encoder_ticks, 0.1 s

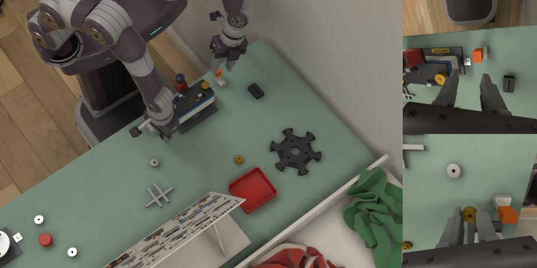R joints -20 28 31 102 -1 19 -83, 387 -71 70, -1 -1 -100, -97 -23 1, 25. L joints 11 -4 55 107 34 29 -57, 328 180 126, 1 -27 -96, 25 93 -26, 38. Torso joints 684. Base. Camera 1168 -433 1833, -37 23 -90, 58 81 -3
1821,2365,2405,3209,2039,2267,1109,25,2174,2003,2671,3265,2438,2376,1403,38,684,0,0,2048

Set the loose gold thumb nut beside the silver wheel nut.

1819,2419,2412,3165,2045,2250,1299,19,2124,1978,2677,3262,2377,2367,1300,38,684,0,0,2048
